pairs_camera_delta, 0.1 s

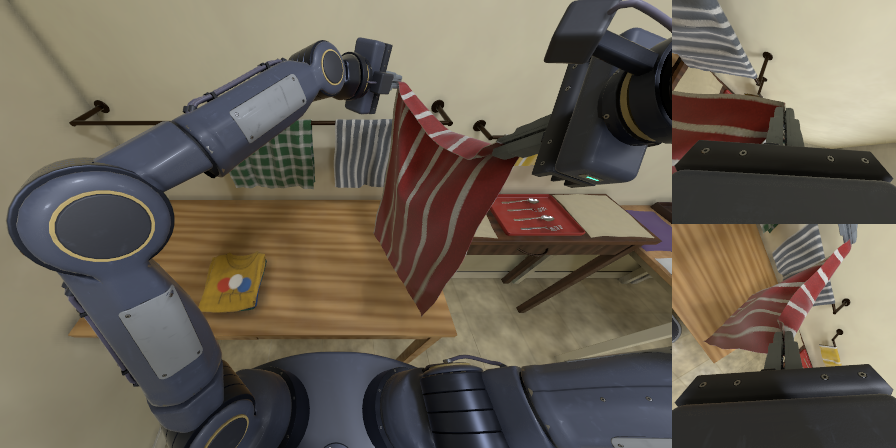R 224 -100 292, -7 -7 100, 28 -96 -5, 2. L 124 -304 477, 69 -35 63, 17 -77 -62, 2. Base. Head 0 49. Camera 1596, 0 -66 -75

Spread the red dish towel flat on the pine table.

R: position x=+18 y=+5 z=+5 rotation rx=-0.6 ry=+1.3 rz=+1.5 grip=-2 | L: position x=+32 y=+2 z=+7 rotation rx=+0.4 ry=+1.3 rz=+0.8 grip=-2 | head pan=-0.1 tilt=+0.0
